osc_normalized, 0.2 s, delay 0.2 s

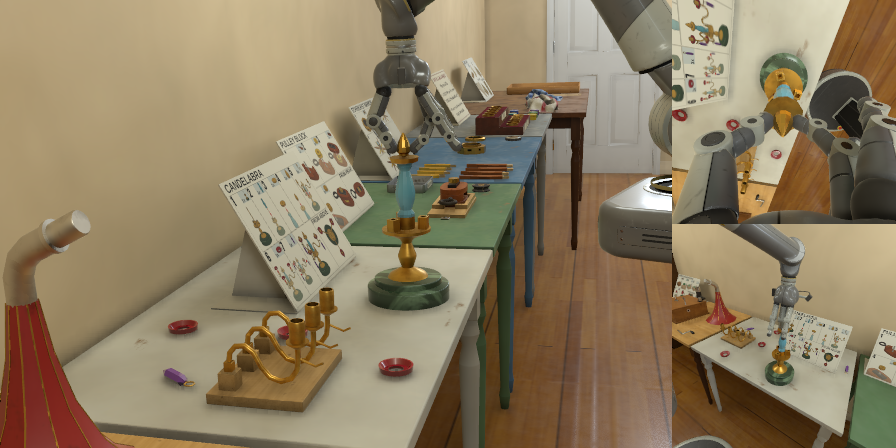R 609 1 1124, 0 0 -100, -85 -52 0, 22, tips 0 -25 176, 30 100 174, 0 20 178, -30 103 174. Base. Camera -290 1431 1374, 59 -78 -24, -80 -59 -5

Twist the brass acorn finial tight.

[-0.001, 0.009, -0.005, 0.007, -0.002, -0.663, 0.90, 0.000, 0.000, 0.000, 0.000, 0.000, 0.000, 0.000, 0.000, 0.000, 0.000, 0.000, 0.000, 0.000, 0.000, 0.000]
